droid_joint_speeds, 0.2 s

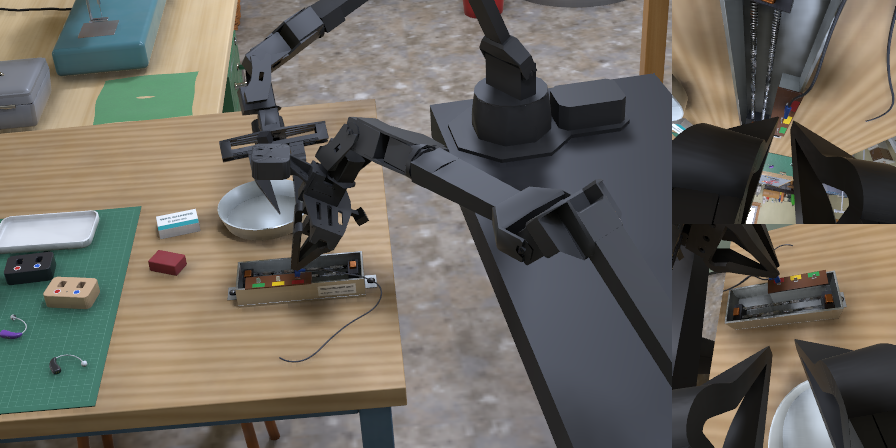R joints 27 24 82 41 63 98, 463 -128 76, -6 63 -77, 100 6 -2, 23. L joints 58 46 44 -25 72 56, 462 -10 65, 51 -5 -86, 10 100 0, 13. Camera 474 1187 899, -5 -83 -55, -99 12 -9

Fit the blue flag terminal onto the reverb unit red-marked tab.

[0.00, 0.00, 0.00, 0.00, 0.00, 0.00, 0.65, 0.00, 0.00, -0.04, 0.00, 0.05, 0.00, 0.80]
